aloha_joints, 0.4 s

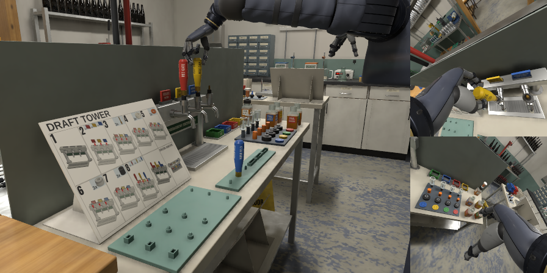R joints 111 94 -89 129 -99 78 -144, 419 -380 1227, 0 0 -100, 100 0 0, 96, tips 15 -12 123, 21 106 124, 4 106 125, -13 107 122, -28 104 102. L joints 99 40 -90 81 60 -93 85, 658 290 1202, -1 -3 -100, -69 -72 2, 28, tips 15 -24 125, 24 -67 126, 6 -68 125, -9 -40 66, -22 -39 59. Torso joints 823. Base. Camera -282 1060 1233, 73 -63 -26, -65 -76 0
[1.719, 0.694, -1.571, 1.419, 1.048, -1.630, 1.488, 0.29, 0.015, -0.024, 0.125, 0.024, -0.067, 0.126, 0.006, -0.068, 0.125, -0.009, -0.040, 0.066, -0.022, -0.039, 0.059, 1.937, 1.635, -1.556, 2.245, -1.724, 1.355, -2.515, 1.00, 0.015, -0.012, 0.123, 0.021, 0.106, 0.124, 0.004, 0.106, 0.125, -0.013, 0.107, 0.122, -0.028, 0.104, 0.102, 0.823, 0.000, 0.000, 0.000]

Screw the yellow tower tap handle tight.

[1.711, 0.596, -1.567, 1.306, 1.040, -1.799, 1.710, 0.11, 0.016, -0.034, 0.123, 0.023, -0.060, 0.125, 0.006, -0.063, 0.125, -0.010, -0.040, 0.065, -0.021, -0.039, 0.059, 1.938, 1.638, -1.556, 2.247, -1.723, 1.355, -2.516, 1.00, 0.015, -0.012, 0.123, 0.021, 0.106, 0.124, 0.004, 0.106, 0.125, -0.013, 0.107, 0.122, -0.028, 0.104, 0.102, 0.823, 0.000, 0.000, 0.000]
